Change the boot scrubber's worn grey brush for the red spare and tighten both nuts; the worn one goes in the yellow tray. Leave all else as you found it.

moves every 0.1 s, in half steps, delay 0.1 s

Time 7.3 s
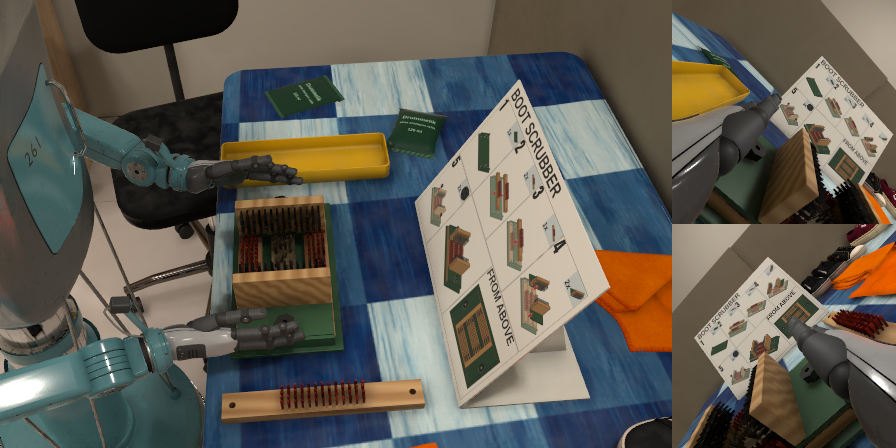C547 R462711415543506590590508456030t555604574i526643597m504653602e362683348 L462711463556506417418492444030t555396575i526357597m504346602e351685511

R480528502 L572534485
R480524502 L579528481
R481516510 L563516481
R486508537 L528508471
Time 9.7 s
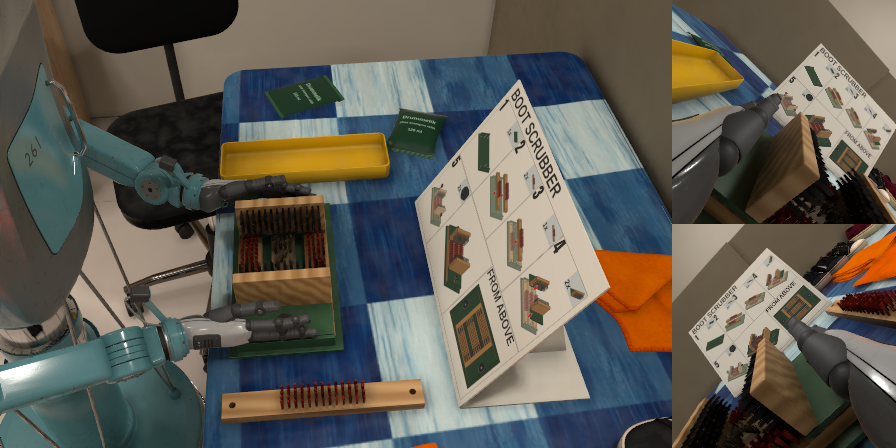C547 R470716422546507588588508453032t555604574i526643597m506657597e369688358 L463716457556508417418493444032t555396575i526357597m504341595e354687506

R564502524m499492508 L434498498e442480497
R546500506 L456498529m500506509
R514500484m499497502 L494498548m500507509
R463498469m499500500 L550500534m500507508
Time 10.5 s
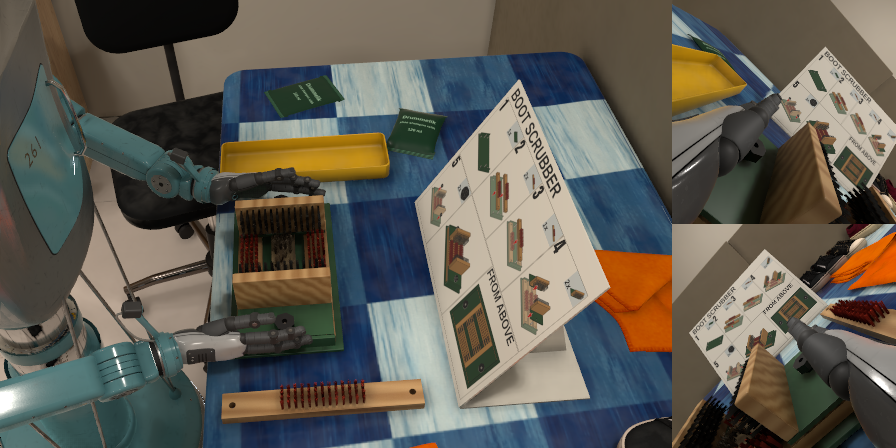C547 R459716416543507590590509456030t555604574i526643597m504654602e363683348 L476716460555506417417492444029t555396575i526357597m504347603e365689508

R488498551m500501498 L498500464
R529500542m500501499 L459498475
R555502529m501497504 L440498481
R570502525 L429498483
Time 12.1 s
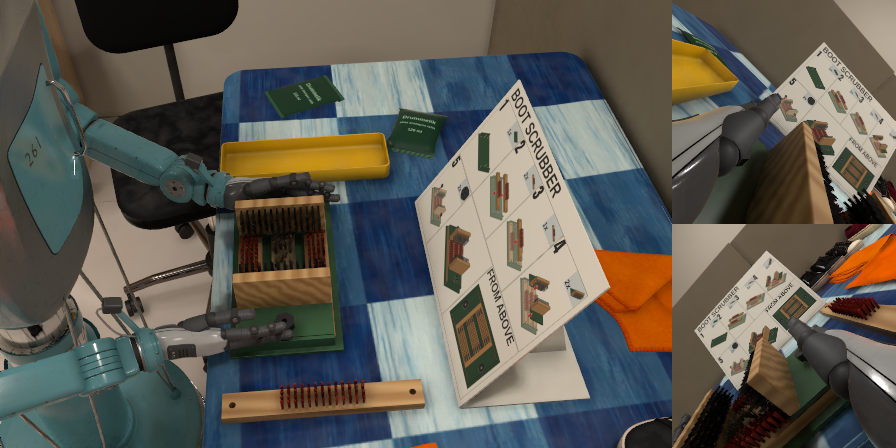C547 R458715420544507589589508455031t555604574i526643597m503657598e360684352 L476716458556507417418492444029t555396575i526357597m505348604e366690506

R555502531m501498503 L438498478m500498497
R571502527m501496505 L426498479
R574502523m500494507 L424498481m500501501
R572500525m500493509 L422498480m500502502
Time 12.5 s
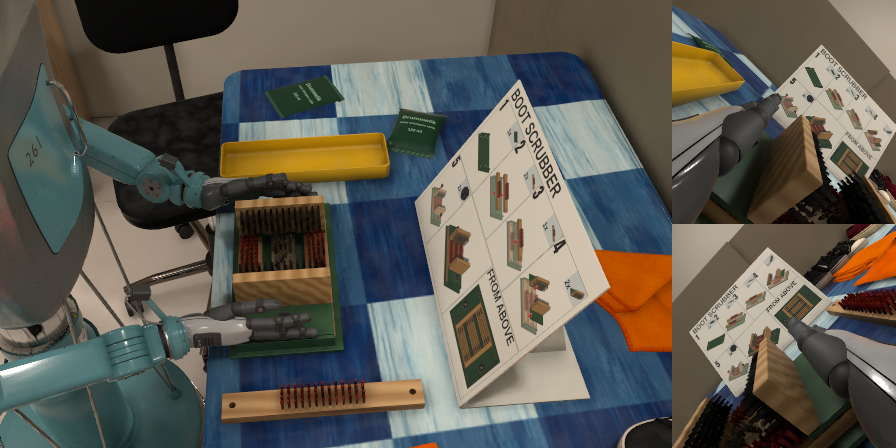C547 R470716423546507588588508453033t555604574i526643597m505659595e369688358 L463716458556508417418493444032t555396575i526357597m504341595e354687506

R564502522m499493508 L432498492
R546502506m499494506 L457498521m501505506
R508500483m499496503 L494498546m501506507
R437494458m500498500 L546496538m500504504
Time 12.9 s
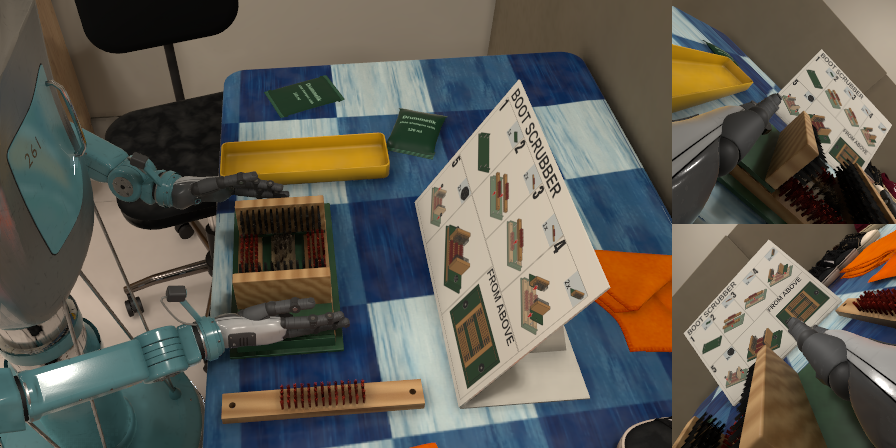C547 R478716422544507590589508456027t555604574i526643597m504648608e378689356 L455716462556507417418492444029t555396575i526357597m505347603e347684510

R395490449m500502497 L574496517m500499498
R423492467m500503497 L550496502m500496495
R475496489m500505495 Lm500496495
Lm500496495
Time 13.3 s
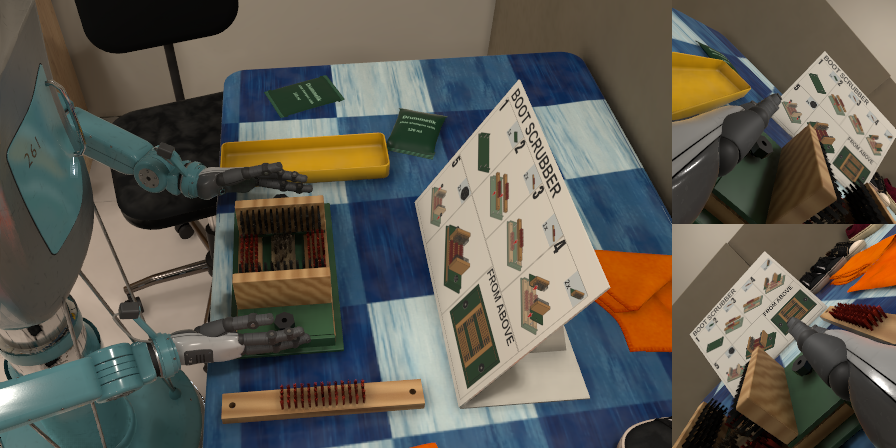C547 R464714415543507590590509456029t555604574i526643597m504653604e366684348 L465715464555507417417492444029t555396575i526357597m505348604e356686512

Lm500498497
L500500500
R500500500m500499500 L502500500m500498497
R482502500 L535502490m500498497
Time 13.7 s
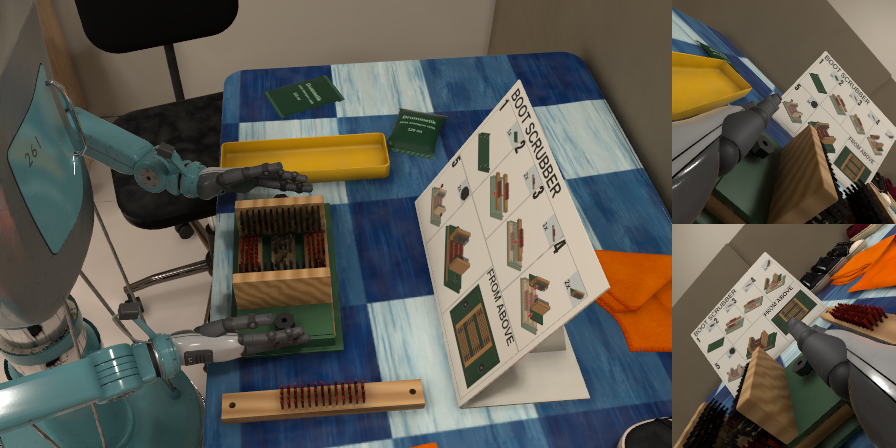C547 R464714415543506590590509457028t555604574i526643597m504650606e366684347 L465715464556507417418492444028t555396575i526357597m505348605e356686512

R458504497m500499500 L580506473m500496495
R458506517m500505494 L573504460
R478502550 L525502457
R512500554m500506493 L475500471500498502500
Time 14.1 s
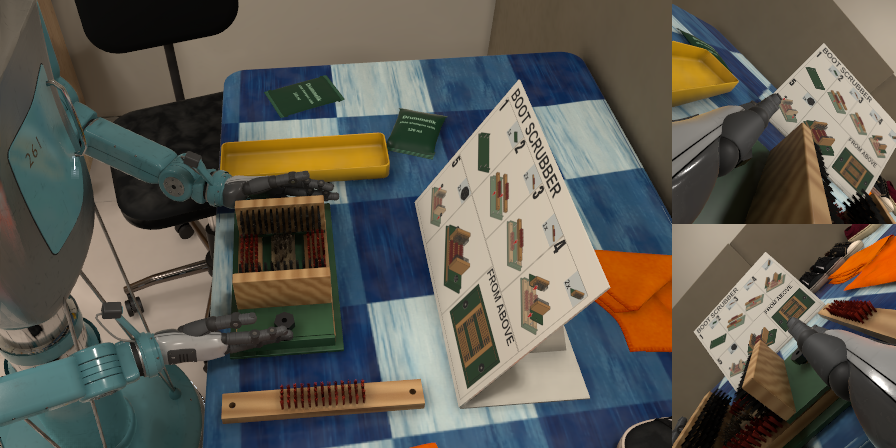C547 R457715419544506590589508456030t555604574i526643597m504654601e361684350 L477716458556507417418492444029t555396575i526357597m505346602e366690506

R542502535m500496504 L447498475
R566502524500496500500m501495506 L432498478m500500499
R574502525m500494507 L426498479
R569500527m499494506 L424496481498500500500m500502502e433482484
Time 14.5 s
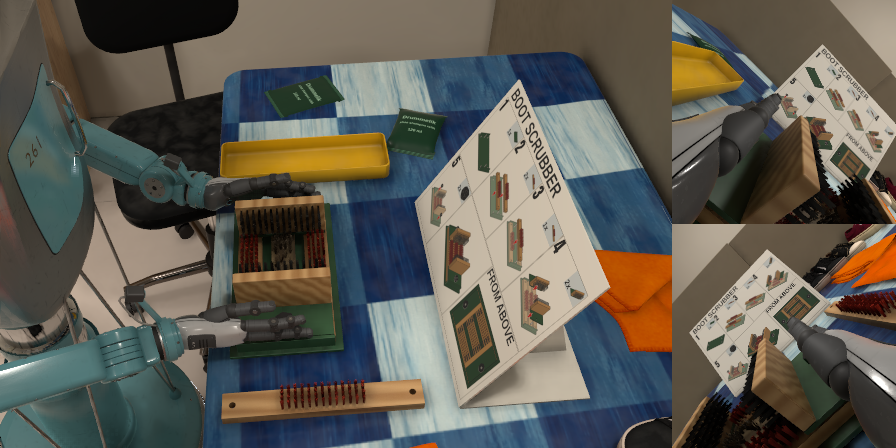C547 R469716422547507588588507453032t555604574i526643597m505658597e367688358 L465715457556507418418492443032t555396575i526357597m505342596e355688506

R567502526m499494506 L426498483m500503504
R555502513m499493506 L447500508m499505506
R533504492m499497501 L473500539m499506508
R487502472 L492490547m499505505
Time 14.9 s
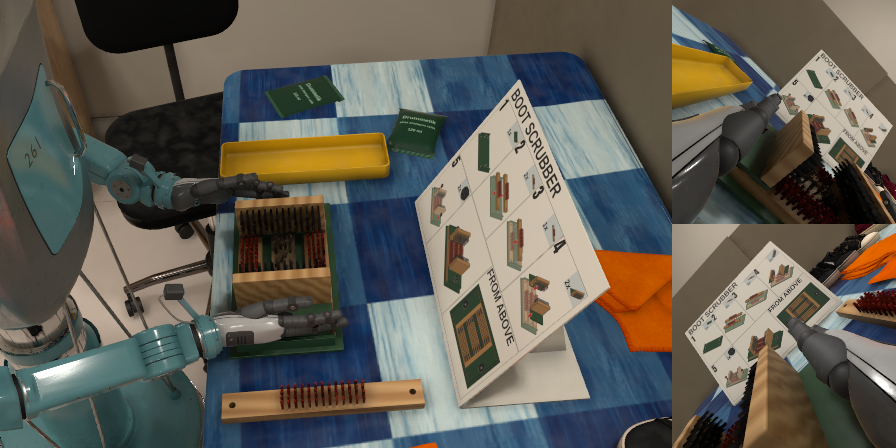C547 R479716423544507590589508456028t555604574i526643597m504650605e378689357 L454715460557507418418492443029t555396575i526357597m504346602e346684507

R436496462m500502497 L500480530m500500499
R400494462m500501500 L495474511m500497496
R390496473 L483476504m500496495
R421498507m500500501 L481484504
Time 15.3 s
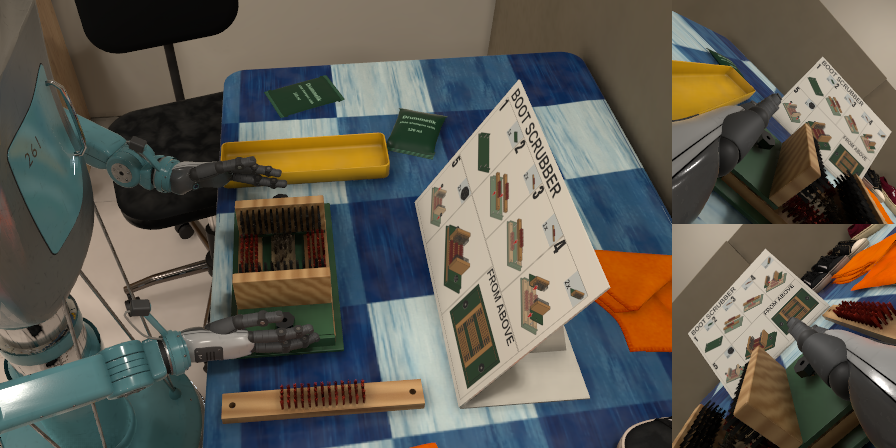C547 R461715416543507590589508456029t555604574i526643597m504652603e364684348 L453711464556507417418491444028t555396575i526357597m504349605e343682512

R464498546m500502499 L488488503m500496495
R512500552 L494494501m500498497
R547502532 Lm500498497
R564504520m500496505
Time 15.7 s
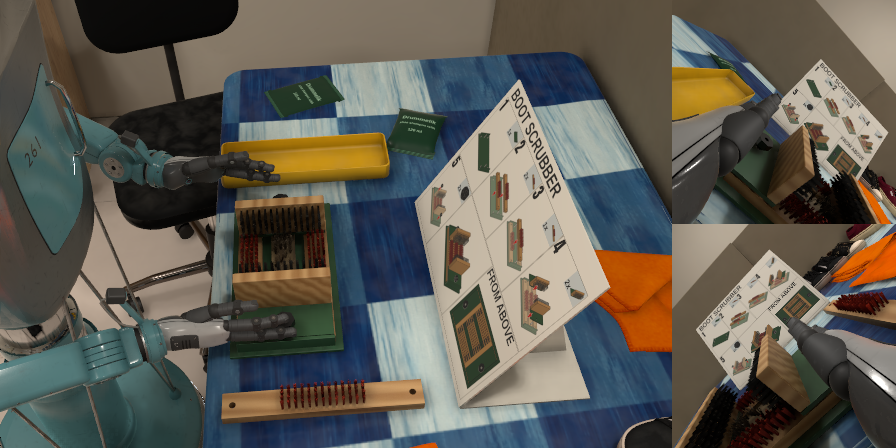C547 R461715422545507589589507455033t555604574i526643597m505660594e363686355 L451709464556507417418491444029t555396575i526357597m504348604e341680512

R570504521m499494507 Lm500498497
R570504521m498495507 Lm500496495
R568504518m498493509
R556502507m498492509
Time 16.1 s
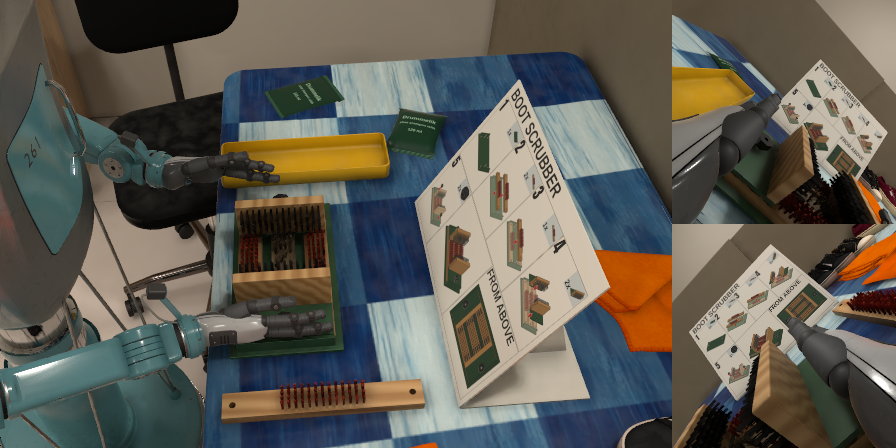C547 R475715424545507589589507455031t555604574i526643597m505656599e374689358 L451709464556507417418492444029t555396575i526357597m504347603e341680512

R535502490m498494506
R485494470m499497503 Lm500498497
R433480454m500501499
R403472456m501503497
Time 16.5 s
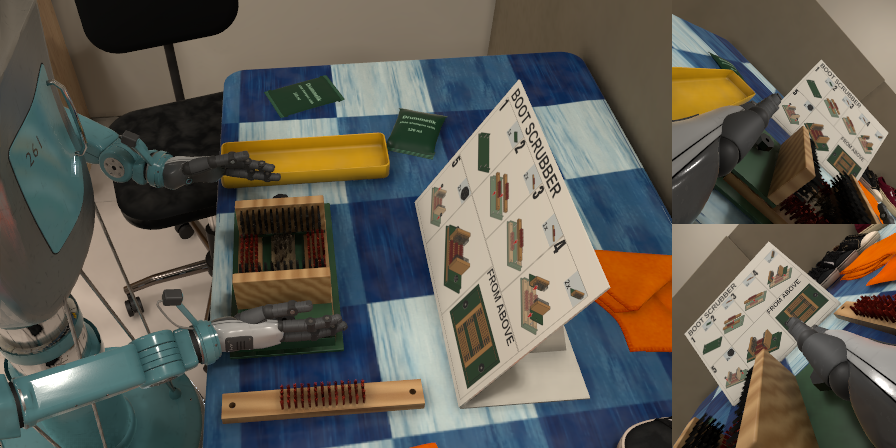C547 R473714418543507590590508456028t555604574i526643597m503650606e372687352 L451709465556507417418491444029t555396575i526357597m504347603e341680512

R399472468 Lm500498497
R420480480 Lm500498497
R449486488m500501499 Lm500498497
R474492495 Lm500498497
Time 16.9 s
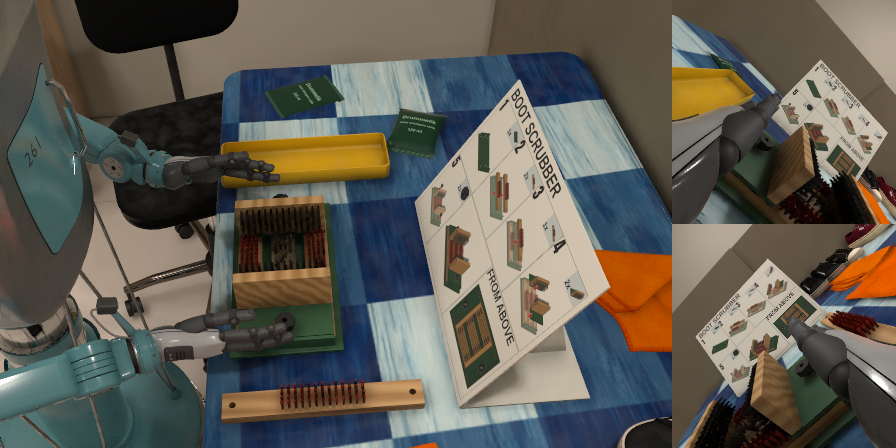C547 R456709413543507590589508456029t555604574i526643597m504653603e357680345 L451709465556507417418491444029t555396575i526357597m504348604e341680512

Lm500498497
Lm500496496
hold
R500500500 Lm500498497
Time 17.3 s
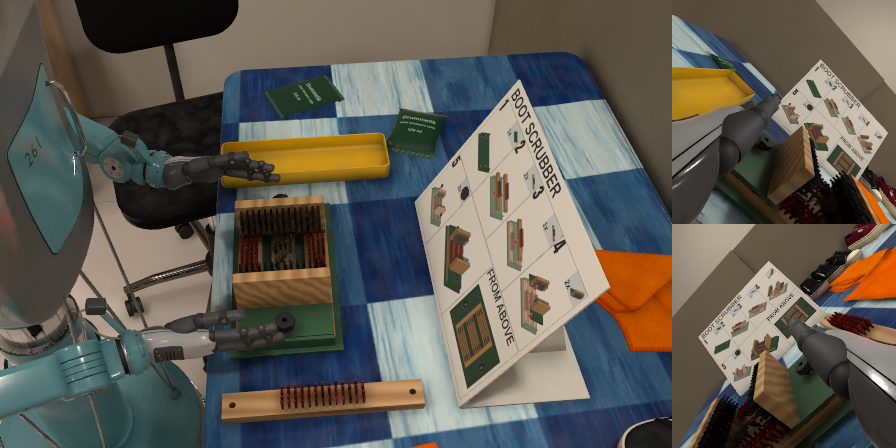C547 R455709413543507590590508456030t555604574i526643597m504653602e357680345 L451709465556507417418491444030t555396575i526357597m504346601e341680512

Lt506503501i500502503m500500501
Lt521524514i500507509m501509509
Lt519553533i499522520m502524519
Lt492579544i498531522m502537520
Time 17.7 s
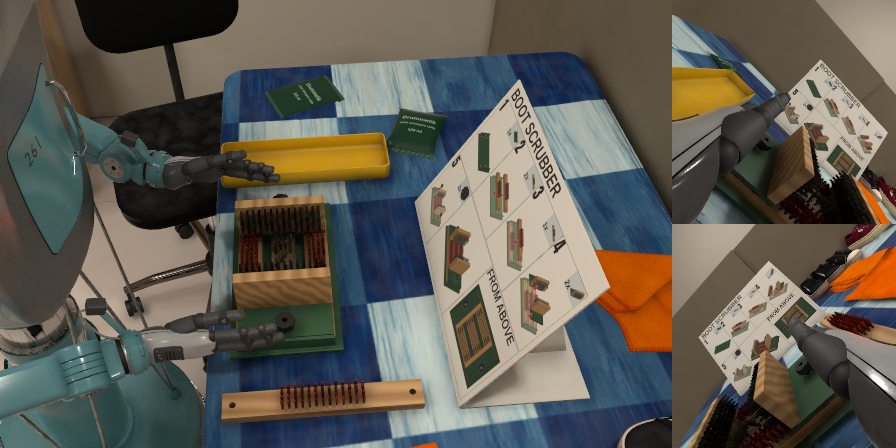C547 R455709413543507590590508456030t555604574i526643597m504653602e357680345 L451709465556507417418491444043t574419589i526366607m505356613e341680512

Lt448590535i498524515m501534513
Lt447564517i499514507
Lt461536501i499508503m500511501
Lt484515497
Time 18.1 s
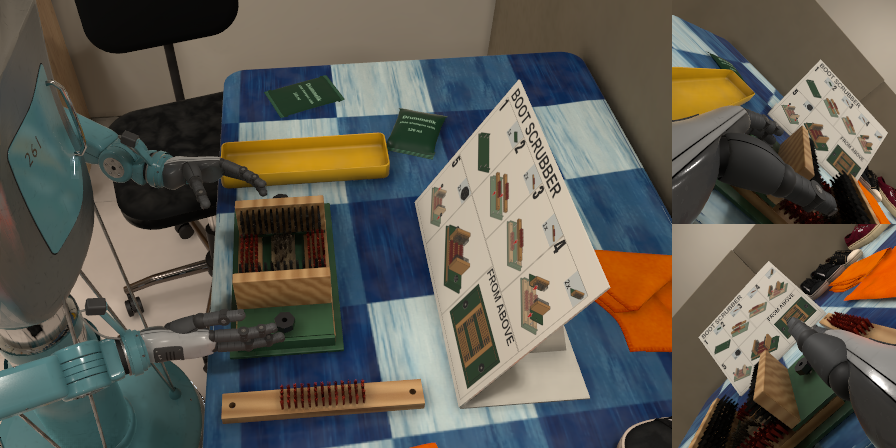C547 R455709413543507590590508456030t555604574i526643597m504653602e357680345 L451709465556507417418491444096t524506625i524391623m506391625e341680512

Lt493507498i500503501
Rt504498501i500499502 Lt496502499i500501501
Rt519481512i499491510m501494506 Li500501501
Rt522453530i499482517m501481515 Li500500501
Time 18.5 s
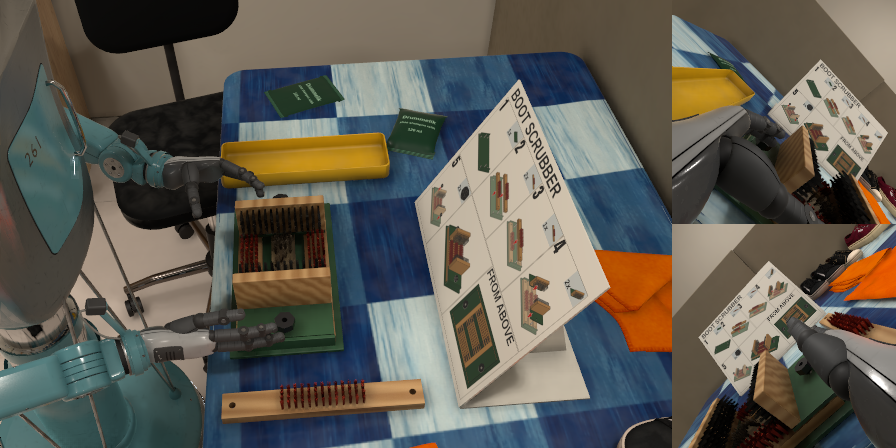C547 R455709413543507590590508456032t562599577i526641600m504652604e357680345 L451709465556507417418491444096t516512623i524394624m506394625e341680512

Rt499425544i498473521m502466520
Rt456411539i498474517m502465516
Rt441430521i499480511m501475508
Rt459459504m500486503
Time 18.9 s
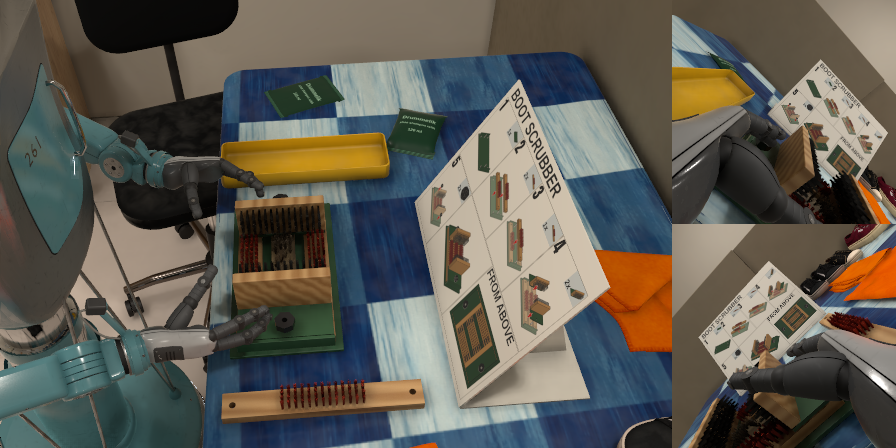C547 R455709413543507590590508456090t537506626i524610623m507612625e357680345 L451709465556507417418491444096t515512623i524396625m506394625e341680512

Rt483481497
Rt491493498m500498500
R500500498498500502500t494504500i500496500m500496499 L500498502504502500500t500491501i500504500m500505500
R503498494488496503500t496511501i500491501m500490500 L503496506514506502500t500485501i500510500m500510500
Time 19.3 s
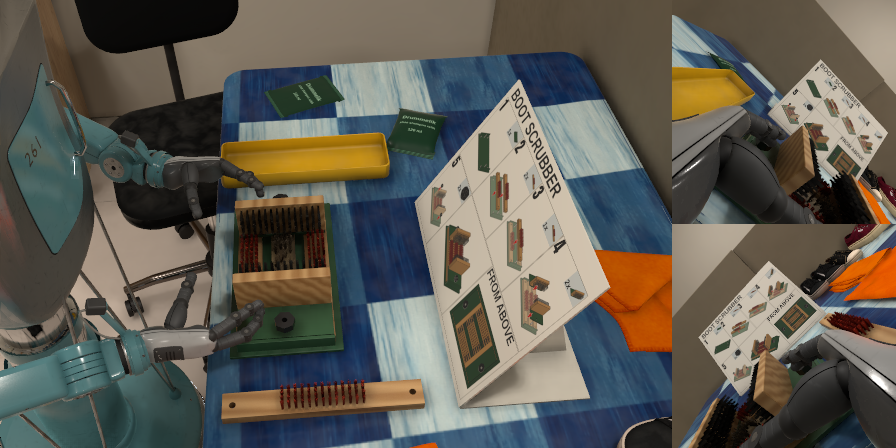C547 R455709413543507590590508456096t516489623i524602626m506605625e356680345 L451709465556508417418492444096t515510623i524397625m506395625e341680513

R507496489477494505500t499513501i500490500m500488500 L505496513524510503500t500484501i500510500m500513500
R510494483467490506500t500510500m500488500 L508494519536516506500t500486500i500507499m500513500
R510492481459488507500t500506500m500488500 L510492521541518507500t500486500i500508499m500512500
R512490481455488509500i500495499m500488500e490502519 L511490524545520508500t500486500i500511500m500512500
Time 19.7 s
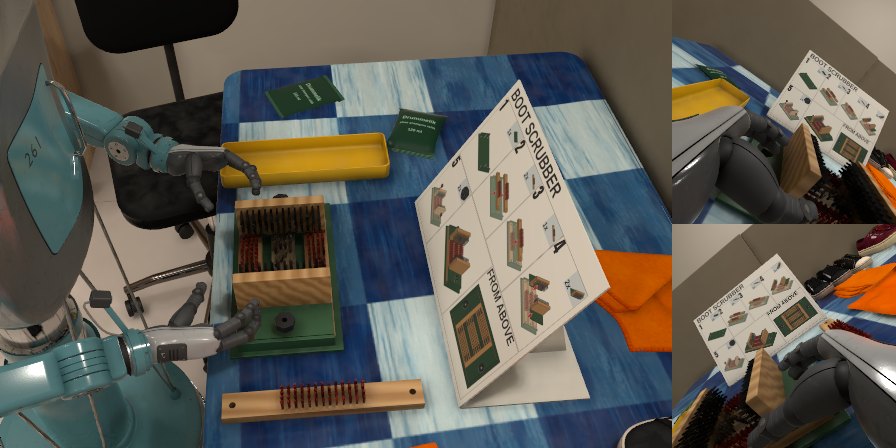C547 R456708410536529588592503461072t515504626i524591626m506590625e353679347 L452708468546529416412501452064t516490624i523410625m506411625e344678522

R514492482455488509500t500502498i500490500m500488500 L512492522545520509500t500494500i500512500m500512500
R518492484455488509500t500508500i500489500m500488500 L514492518545520509500t500497500i500512500m500512500
R520494488455488509500t500511500i500489500m500495500 L516492514545520508500t500498500i500505500m500505500
R521494492455488509500t500511500i500494500m500495500 L519494510545520508500i500505500m500504500e567484559
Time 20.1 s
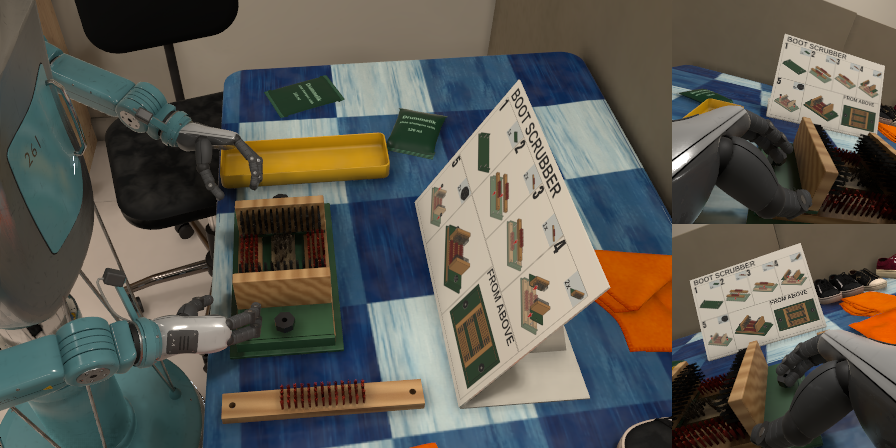C547 R459708406526559576595497470052t515511625i524579626m506576625e356681350 L454708472532559426406509467043t516483624i523424625m506425625e353675535

R525496497454488511500t500509500i500495500 L523496507545520508500t500497500e578486552
R528498501454488511500t500504499i500496499m500495499 L528496503545520508500t500496500i500503500m500503500e584490536
R530500506455488509500t500499500i500498500m500499500 L531496498545520509500t500501500i500501500m501500500e588496521
R531500510455488509500t499500500i500499500 L533498496547522510500t499500500e592502507
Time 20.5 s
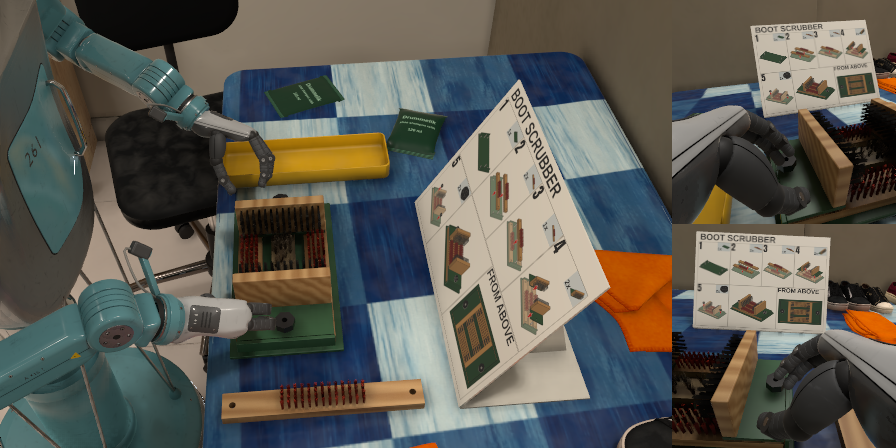C547 R465708405515583554598495480040t515518624i524574625m506572625e369687353 L460708474518582446402512485037t516480624i523427625m506427625e370673543

R535500512455488509500t501513498i499494499m500495499 L535500494545522509500m500499500e592506493
R537500514454488511500t500503500i500499500m500501500 L537500492545520508500t500499500e591506483
R535502514456488511500 L537500490545520508500
R533502514457488509500 L535502490545520508500
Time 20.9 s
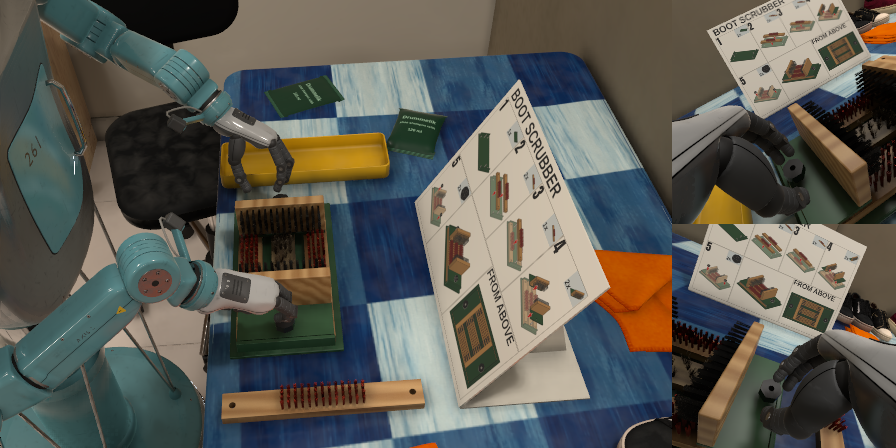C547 R472709407506597525599497490035t515522624i523572625m506572625e388690359 L467709473506597475400508504038t515480624i523427625m506426625e390674540

R531502512461488507500 L531502490541518507500
R525500509469492506500 L525502493532514506500
R515500506479494506500e546492506 L517500496522510505500
Re527494493
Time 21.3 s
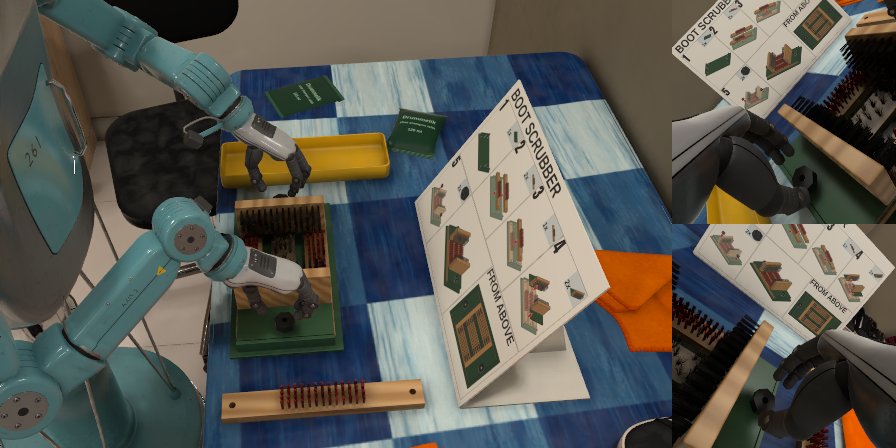C547 R477710408500600502600500497038t515521624i524573625m506573625e402689363 L472710473500600499401501516038t515480624i523427625m506426625e402674534

R502500500 L502500498
R500500502500500500500 L500502500500500500500
L500500500
hold
